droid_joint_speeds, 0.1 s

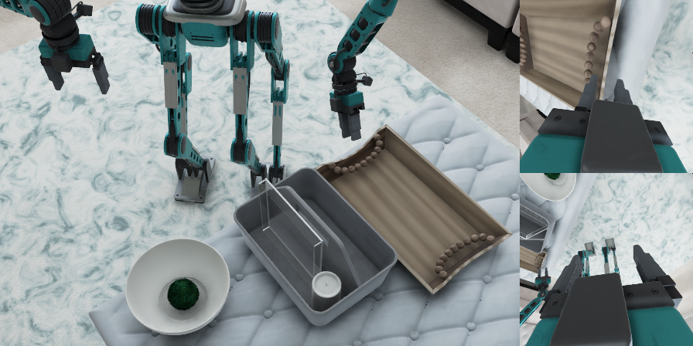R joints 83 40 -78 104 -94 98 -117, 444 -155 499, 0 0 -100, 0 -100 0, 94. L joints -6 61 -81 87 -44 -46 74, 159 422 82, 52 22 -83, -61 -59 -53, 34. Torso joints 174. Camera 1312 432 1430, -58 -14 -80, -17 98 -5

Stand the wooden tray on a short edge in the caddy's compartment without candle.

[0.00, -0.01, 0.00, -0.01, 0.00, 0.00, 0.00, 0.00, 0.09, -0.16, 0.04, -0.31, -0.02, 0.19, 0.03, 0.69, -0.001]
